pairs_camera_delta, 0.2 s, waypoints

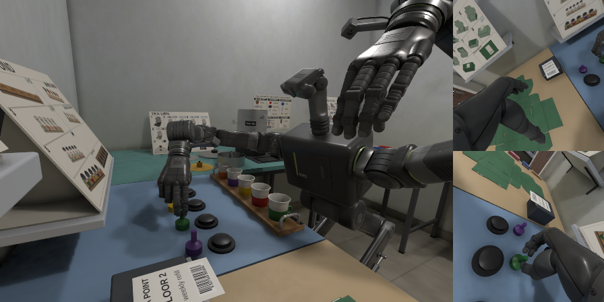R -117 151 557, -3 99 14, 9 14 -99, 17, tips 15 30 124, 24 62 125, 7 63 125, -10 40 66, -21 39 60. L 201 -37 313, -4 98 22, 82 -9 56, 96, tips 15 12 123, 21 -106 124, 4 -106 125, -13 -107 122, -28 -104 102. Base. Camera 327, 3 -98 -21

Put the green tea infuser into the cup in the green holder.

R: position x=+0 y=+2 z=+1 grip=-8 thumb thumb_x=+0 thumb_y=+4 thumb_z=+0 index index_x=+0 index_y=-5 index_z=+0 middle middle_x=+0 middle_y=-5 middle_z=+0 ring ring_x=+0 ring_y=+0 ring_z=+0 little little_x=+0 little_y=+0 little_z=+0 | L: position x=+0 y=+0 z=+0 | base forward=+0 left=+0 turn_left=+0.0
